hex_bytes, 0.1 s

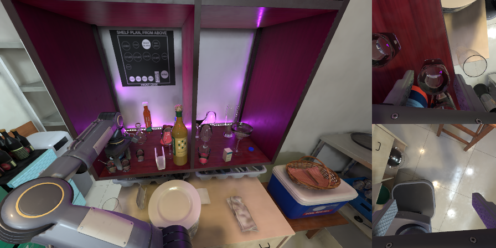R 451 335 -124, 15 99 9, 54 -1 -84, 110. L -294 467 452, 0 100 0, -21 0 -98, 58. Base. Head 58 30. Camera 840, 0 50 87, 100 0 0

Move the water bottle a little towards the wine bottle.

80080080080080080000082780578F80080080E784800800800800800
